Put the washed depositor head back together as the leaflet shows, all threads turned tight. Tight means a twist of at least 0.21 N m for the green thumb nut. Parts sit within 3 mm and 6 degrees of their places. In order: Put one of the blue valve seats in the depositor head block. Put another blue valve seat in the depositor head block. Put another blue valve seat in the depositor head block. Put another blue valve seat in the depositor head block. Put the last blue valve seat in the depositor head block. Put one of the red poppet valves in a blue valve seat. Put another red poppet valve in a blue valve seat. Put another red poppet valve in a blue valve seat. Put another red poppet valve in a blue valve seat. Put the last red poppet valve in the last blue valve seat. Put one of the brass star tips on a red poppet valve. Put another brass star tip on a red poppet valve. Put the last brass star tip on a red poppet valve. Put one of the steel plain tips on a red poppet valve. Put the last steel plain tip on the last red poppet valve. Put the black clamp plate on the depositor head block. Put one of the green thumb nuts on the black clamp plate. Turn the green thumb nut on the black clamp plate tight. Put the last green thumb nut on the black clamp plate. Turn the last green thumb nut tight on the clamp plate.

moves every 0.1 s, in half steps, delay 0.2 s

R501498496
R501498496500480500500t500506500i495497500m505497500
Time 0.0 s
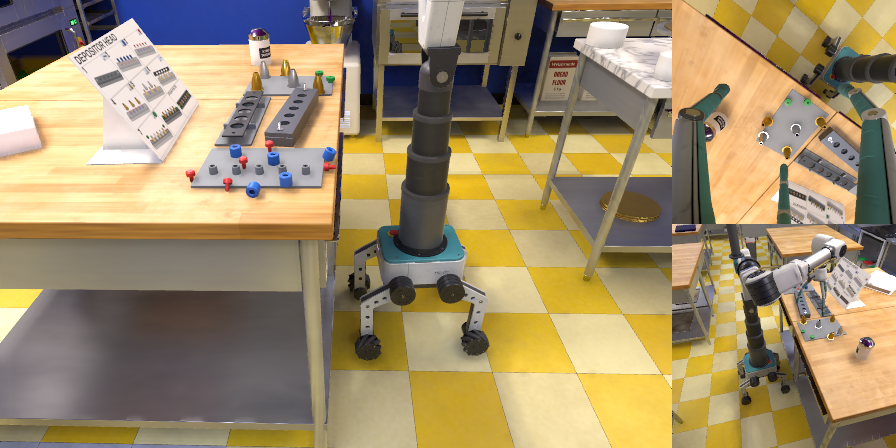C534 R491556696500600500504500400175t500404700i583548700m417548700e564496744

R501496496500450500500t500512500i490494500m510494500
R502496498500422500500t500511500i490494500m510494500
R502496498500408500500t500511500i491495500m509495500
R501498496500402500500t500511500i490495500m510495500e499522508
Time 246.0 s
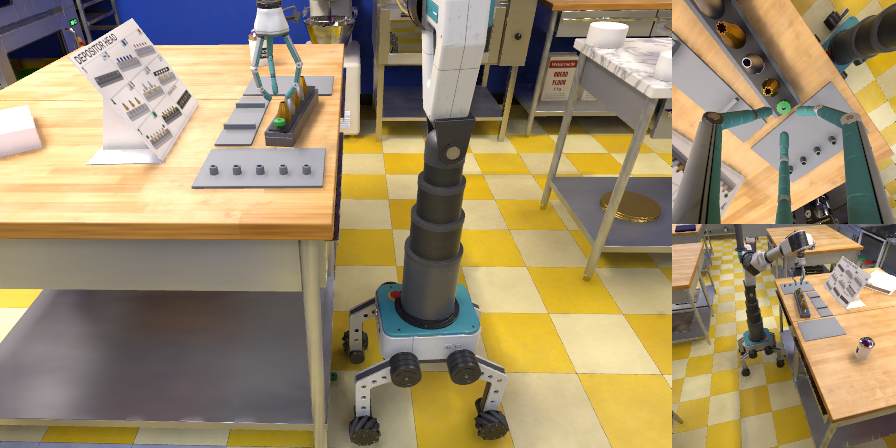C534 R461599546501600500528499404041t500473699i524513699m477514700e494498624

B491491500
B484484500
R505498503500500502500 B477478500
R503498506 B471472500
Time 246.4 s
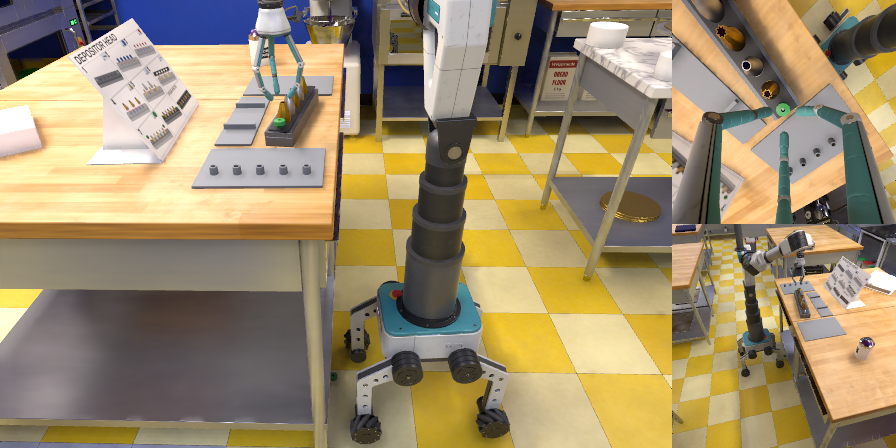C534 R463599548501600500528500404041t500473699i524513699m477514700e496498626

B466467501
B461462501
B456458501
B453455500
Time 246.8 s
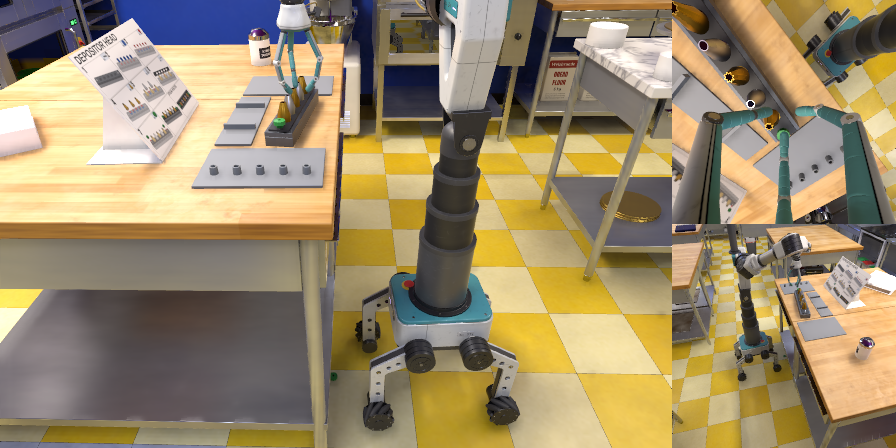C534 R475599561500600500529500404041t500473699i524513699m477514700e507498637

B451453500
B449451500
B447450501
B447450501
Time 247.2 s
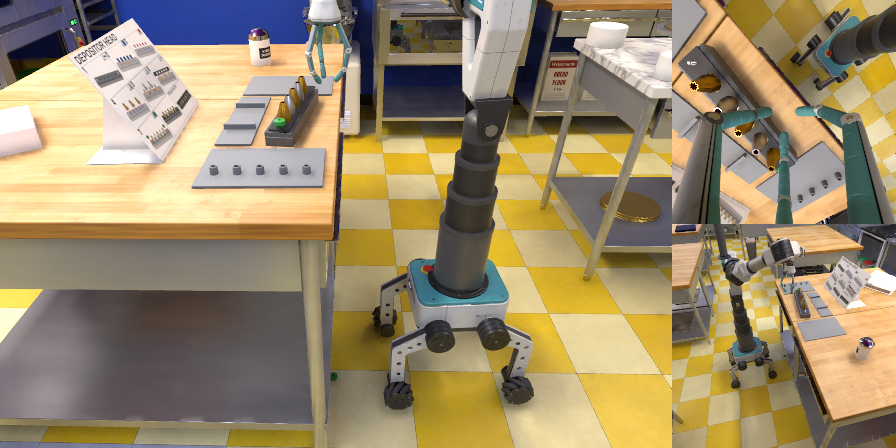C534 R494599581500600500529500404041t500473699i524513699m477514700e525498656

B448450500
B450452500
B453455501
B457458501
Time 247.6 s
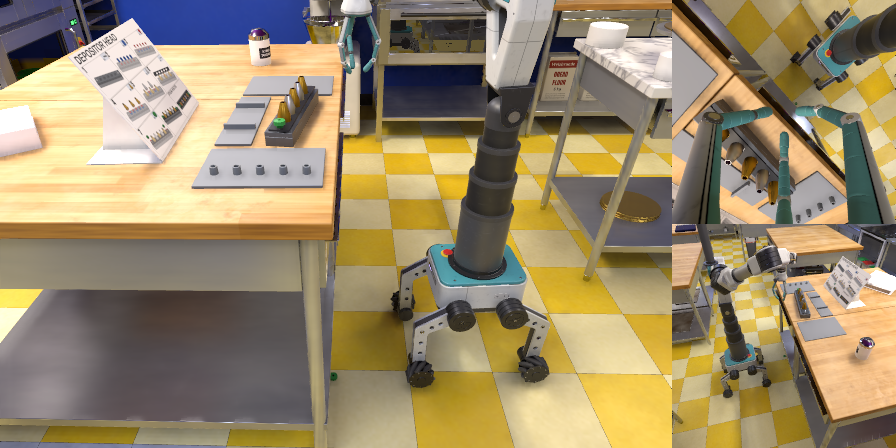C534 R516599603500600500529500404041t500473699i524513699m477514700e546498678

B461462500
B466467500
B471472500
B477478500
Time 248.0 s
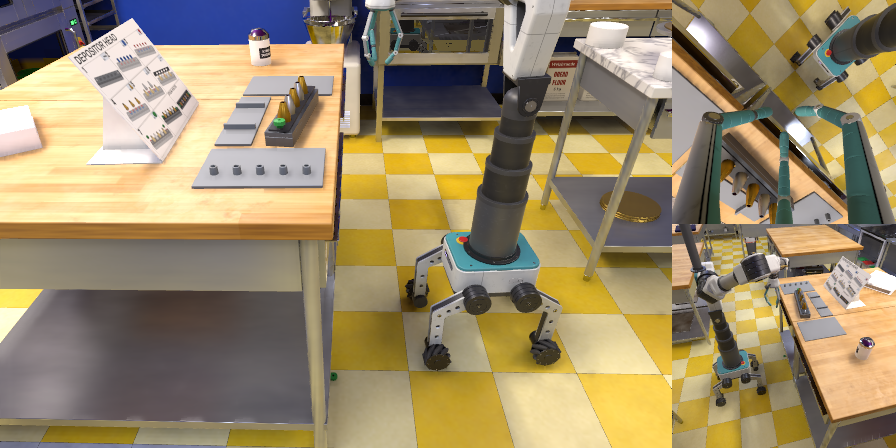C534 R533599620500600500529500404041t500473699i524513699m477514700e563498695

B483484500
B490490500
hold
R501498496
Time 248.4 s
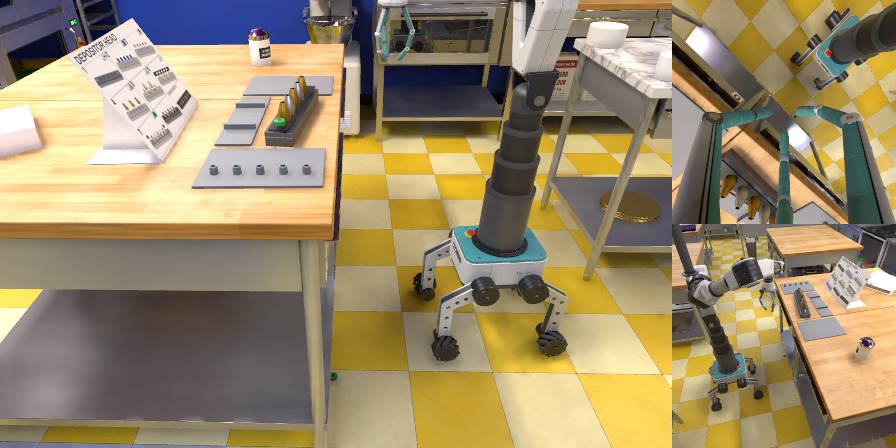C534 R541599629500600500529500404041t500473699i524513699m477514700e573497705

hold
hold
hold
hold
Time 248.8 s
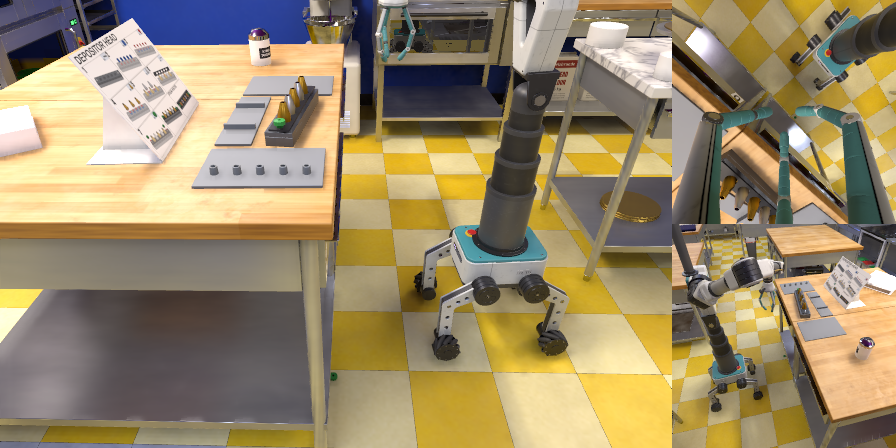C534 R541599629500600500529500404041t500473699i524513699m477514700e574497706

hold
hold
hold
hold
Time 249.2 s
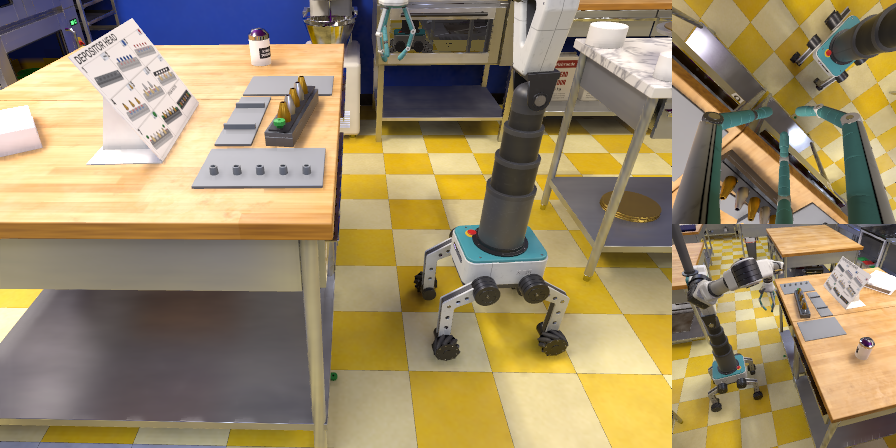C534 R541599629500600500529500404041t500473699i524513699m477514700e574498707

hold
R502504498e504498499
R502512498e509492493
R502522498e510492488
R502530498e510500486
R502540498e508510487
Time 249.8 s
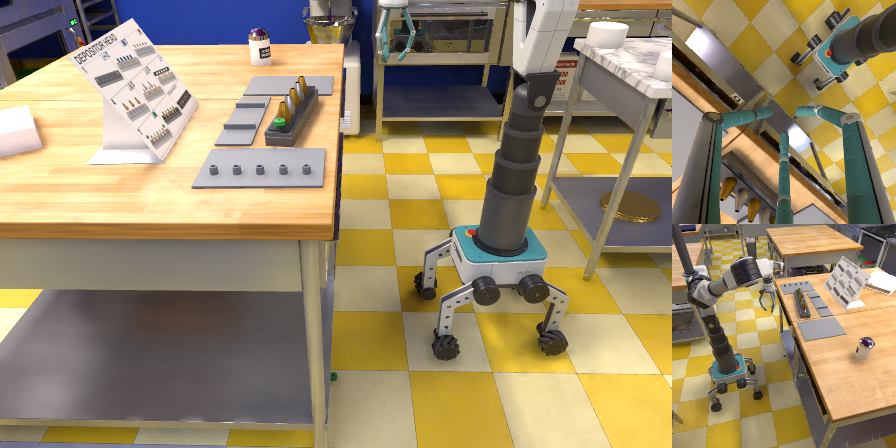C534 R541600629500600500529500404041t500473699i524513699m477514700e575497706

R502550498e506518485
R502560498e502526486
R502564498e500530486
R502560498e499536490
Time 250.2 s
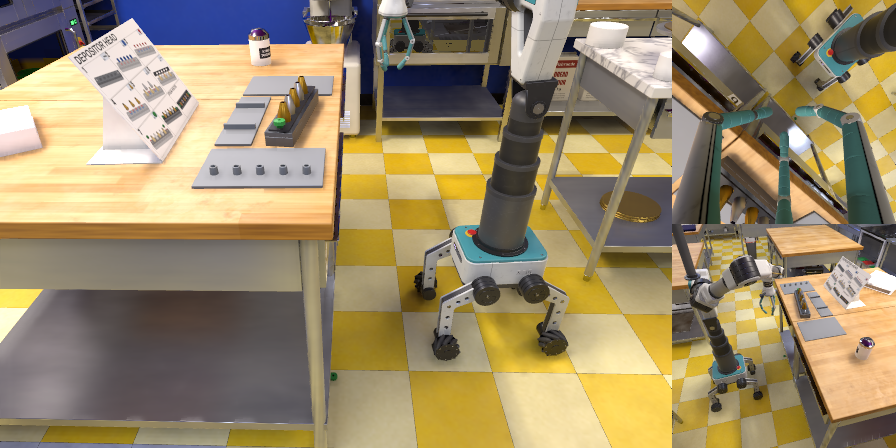C534 R541607630500600500529500404041t500473699i524513699m477514700e576497703

R502558498500500498500e497538492
R502552498e497540496
R502552498e495542497
R502554498e495542497
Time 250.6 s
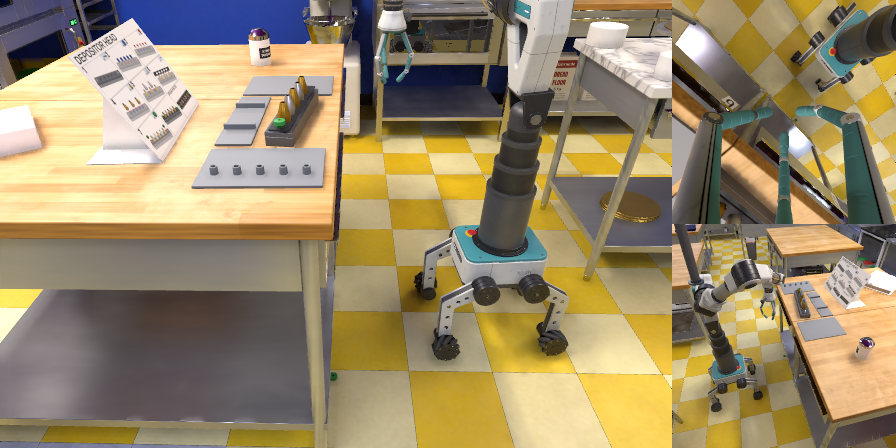C534 R541617629501600500529500404041t500473699i524513699m477514700e575502700

R502554498e496544499
R502556498e494548499
R502558498e492550499
R502560500e490550499
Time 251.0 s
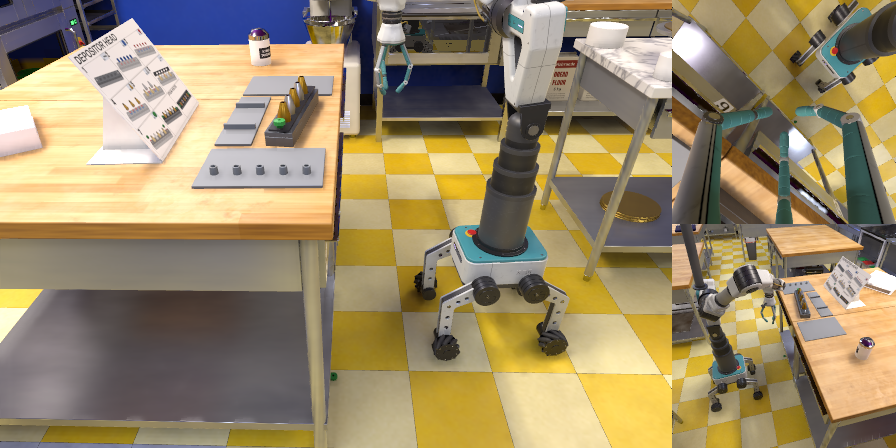C534 R541626629501600500529500404041t500473699i524513699m477514700e574508699

R502558500e490548499
R502554498e490546499
R502554498e490546499
R502552498e488548500
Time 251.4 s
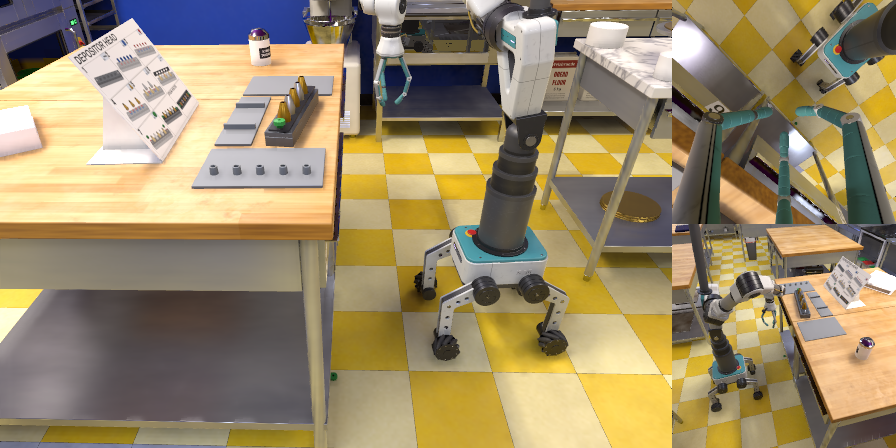C534 R541635629501600500529500404041t500473699i524513699m477514700e573515698

R502552498e488548500
R502552498e488548502
R502556498e486550500
R502554498e486552502
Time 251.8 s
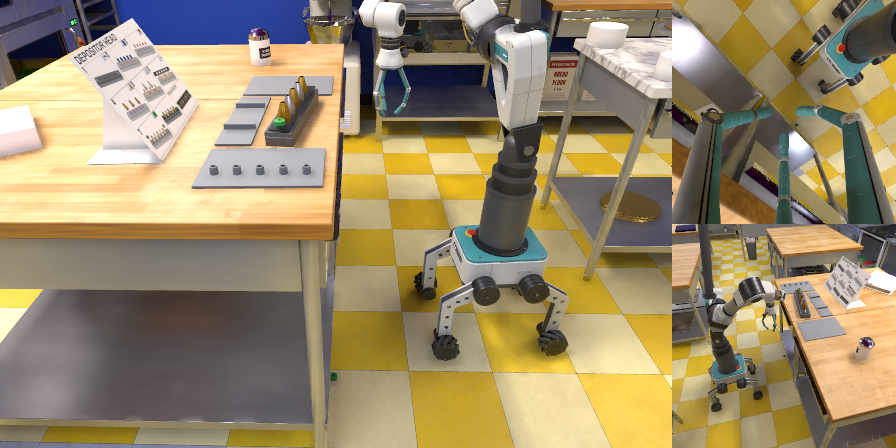C534 R541644629501600500529500404041t500473699i524513699m477514700e572521697

R502556500e484552502
R502554500500500498500e484550502
R504552499e484550502
R502548498e484550504
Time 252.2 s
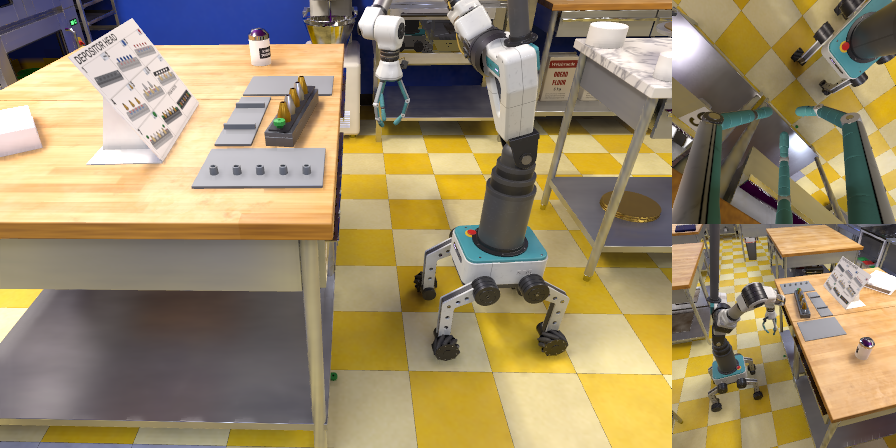C534 R541653629501600500529500404041t500473699i524513699m477514700e570529697

R502550498e484550504
R502550498e484550502
R504552497e484550502
R504550497e486552504
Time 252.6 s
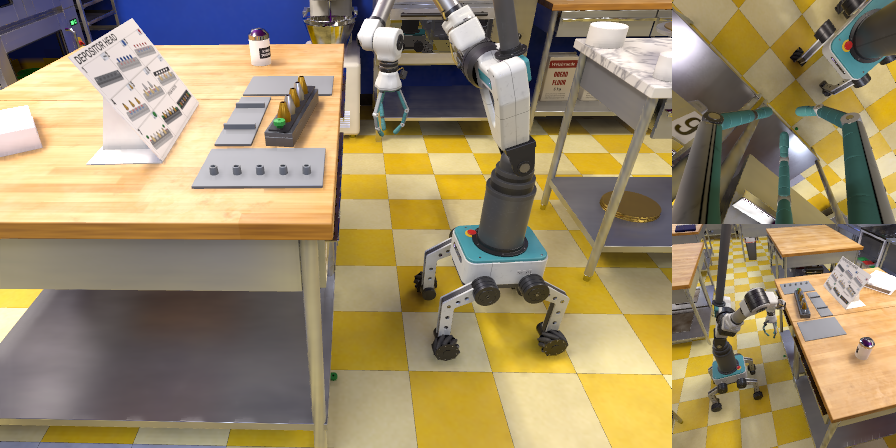C534 R541661629502600500529499404041t500473699i524513699m477514700e568536697

R504552497e484554504
R502552498500500502500e484554504
R502552500e484552504
R502548500e486550504
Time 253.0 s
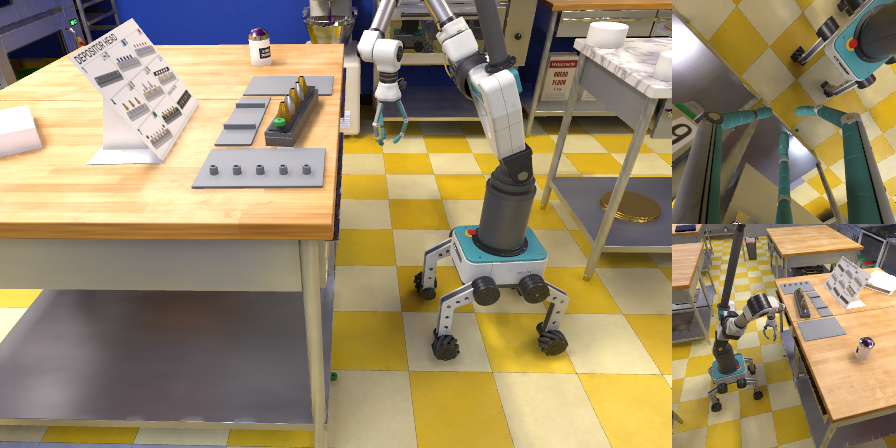C534 R541670629502600500529499404041t500473699i524513699m477514700e566543697

R504546499e488548504
R504542497e491550507
R504536497e496552511
R502526498500500502500e498542512
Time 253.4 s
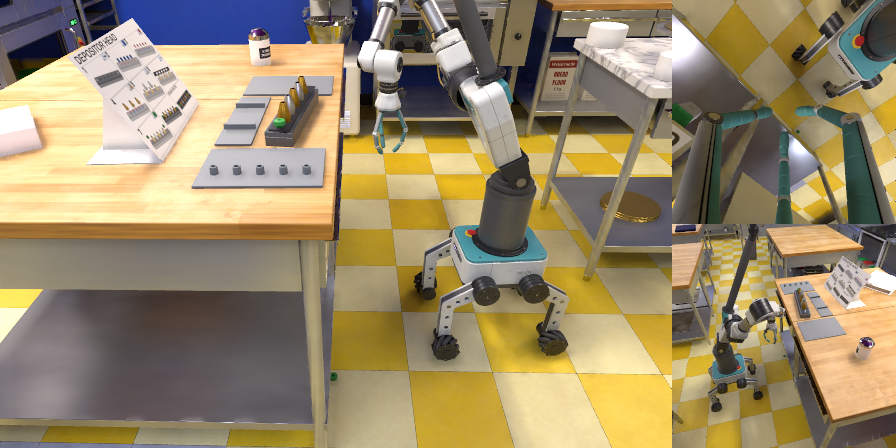C534 R541678629501600500529499404041t500473699i524513699m477514700e564550697

R502516500e498528510
R504504499e497514507
Re496506503
hold
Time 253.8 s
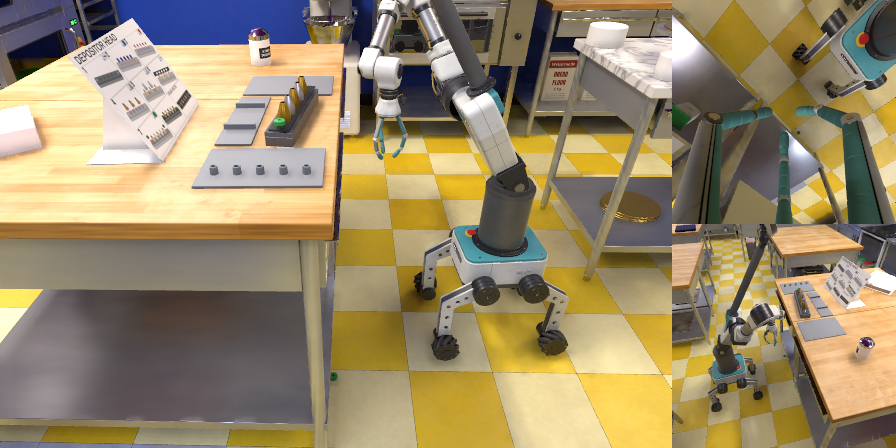C534 R541682629500600500529500404041t500473699i524513699m477514700e565556698

hold
hold
R501512520t500499500i501501500m499500500e484534539
R498526543e479566576
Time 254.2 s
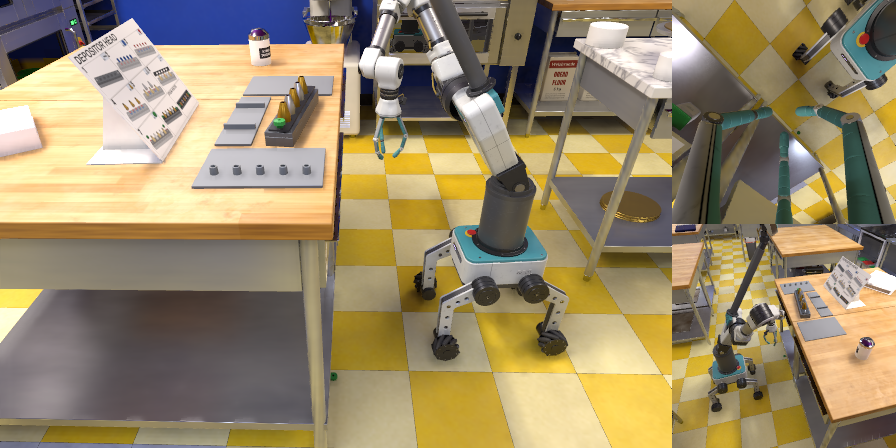C534 R542682629500600500529500404041t500473699i524513699m477514700e565556698

R496544571t500499500e477608617
R495554590e495624630
R494560598e516622625
R495562600e536610610
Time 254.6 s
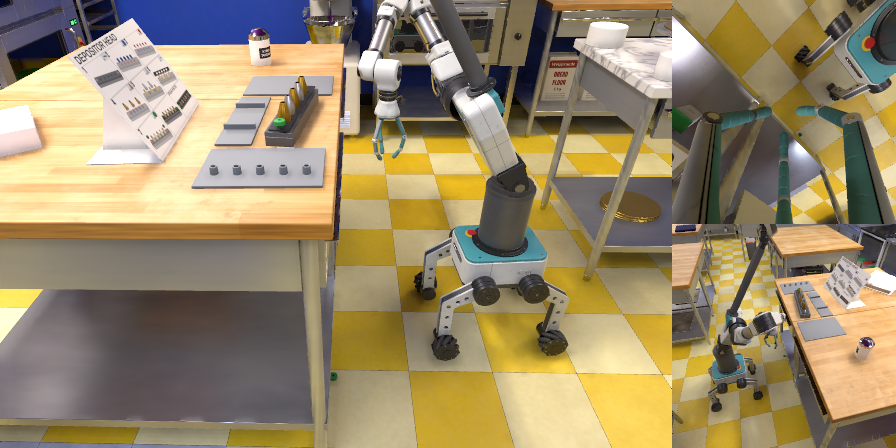C534 R541686636501600499529499404043t500472699i525514699m476514700e563564707

R497564600
R497566600
R499566599
R496568598
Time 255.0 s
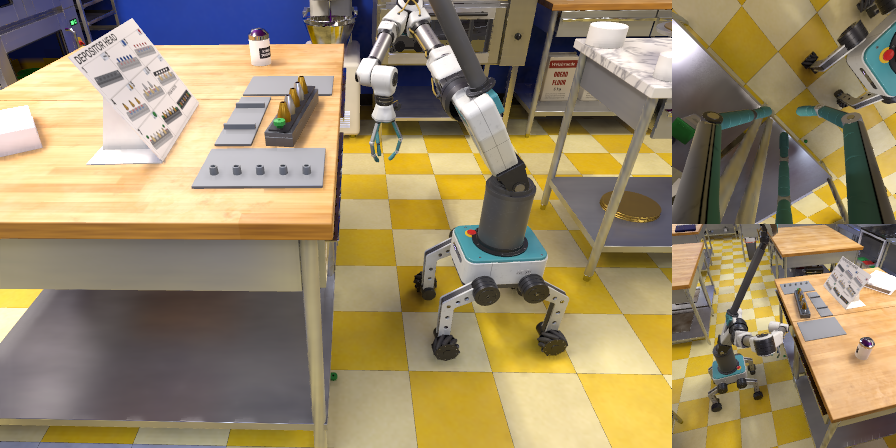C534 R540696653501600499529499404044t500472699i525514699m476514700e568582726

R496570596502500502500
R498572593e580596551
R499574591e569550530
R501576591e550502509
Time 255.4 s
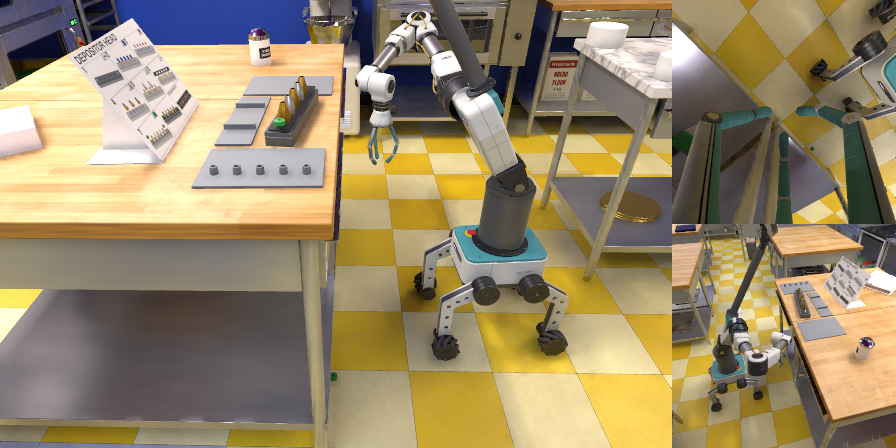C534 R540708668500600499529499404044t500472699i525514699m476514700e581600739

R503578590e530484498
R503582589e518486497
R501584587
R502586583502498502500
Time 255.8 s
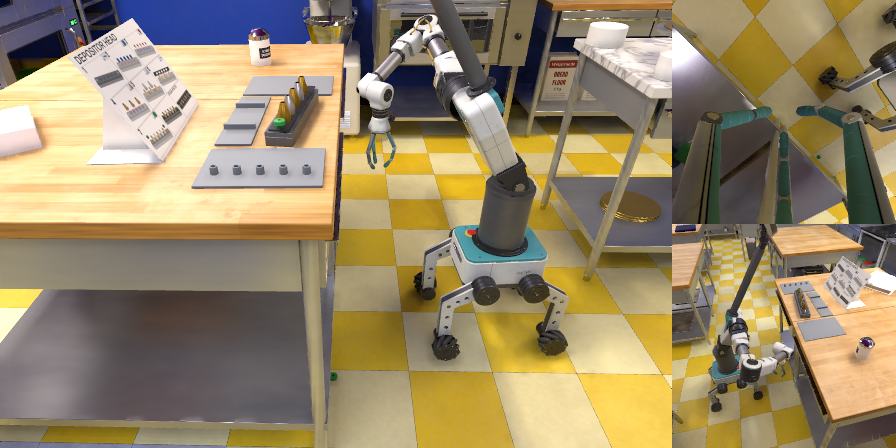C534 R539720683500600499529499404044t500472699i525514699m476514700e591604742

R502590581503496504500
R505594574501494504500
R506598570501494504500
R507600564501494506500e490550512
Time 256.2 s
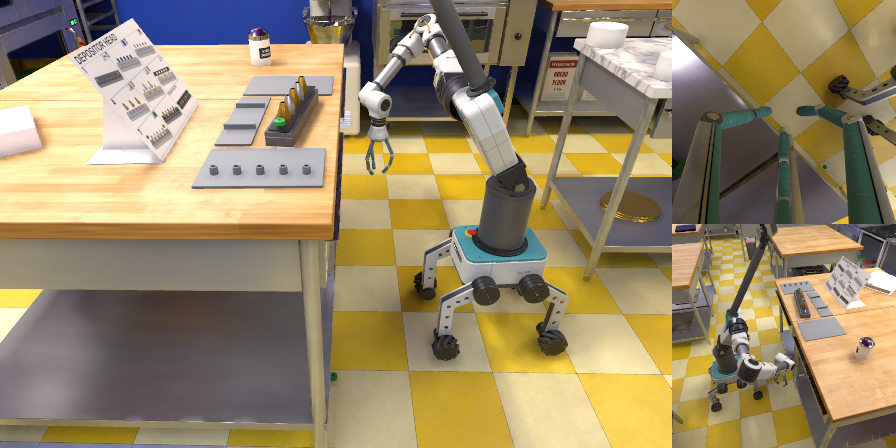C534 R539734696499600500530500405044t500472699i525514699m476514700e592604742

R508604555501494506500e490564514
R511608547503492506500e488576514
R511612535503492506500e498594516
R514614524503492506500
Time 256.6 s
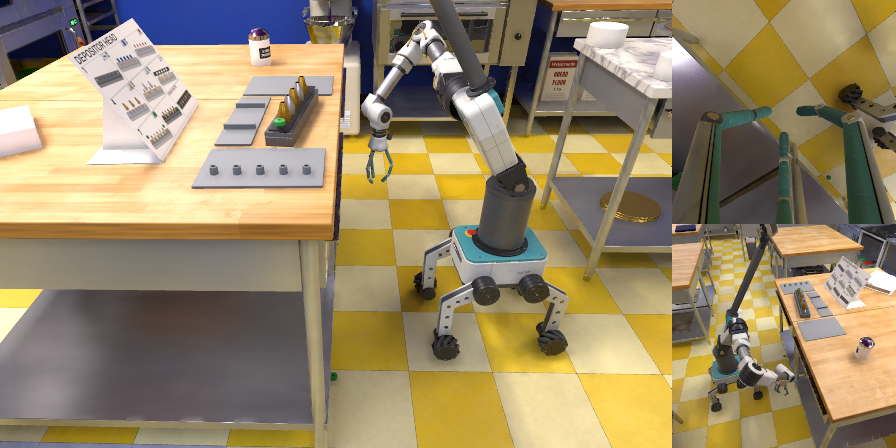C534 R540750706497600499533500406044t500472699i525514699m476514700e591610744

R515616508501492508500
R518616495501492508500
R519614479501492508500
R521612467503492506500
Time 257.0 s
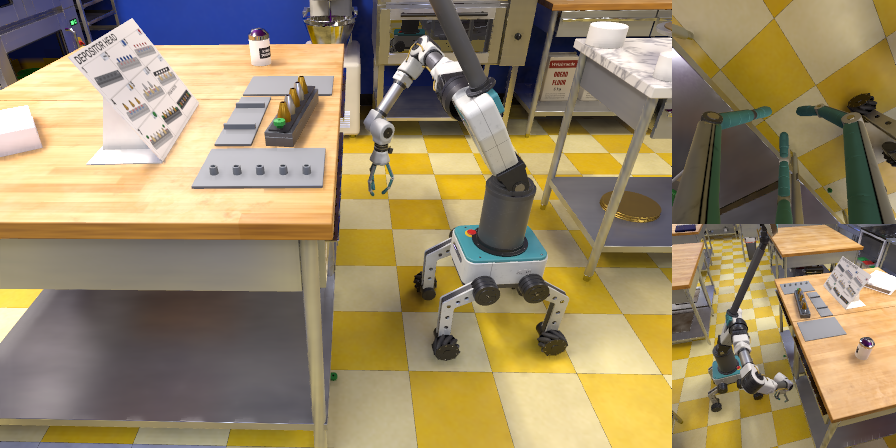C534 R542769710494600500538502407044t500472699i525514699m476514700e591625746

R522608454503492506500
R522602444503492506500
R523596434501492506500
R523592426501494506500
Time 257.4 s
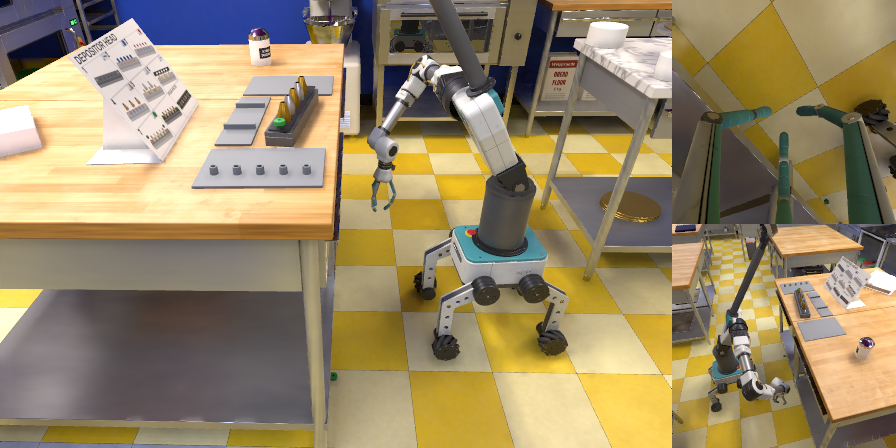C534 R545787705491600500542504409044t500472699i525514699m476514700e593644746

R525586422503494506500
R523578420503494506500
R520564428
R514548441501496504500
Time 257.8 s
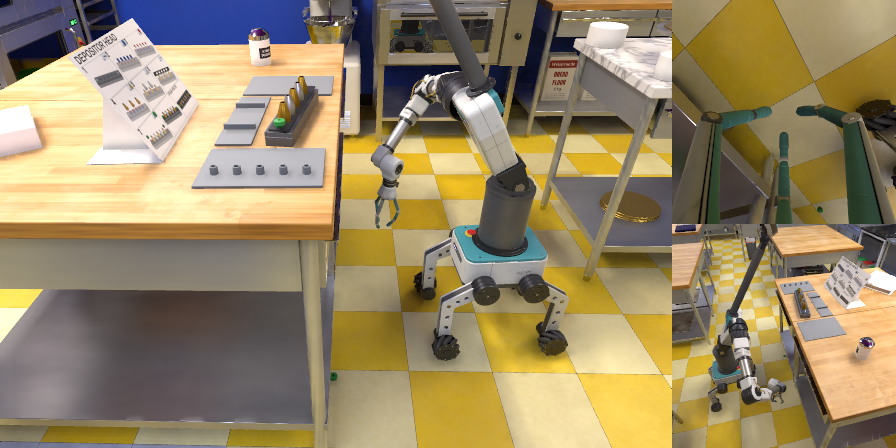C534 R548802694488599500545506411044t500472699i525514699m476514700e597663742

R509528462
hold
hold
hold
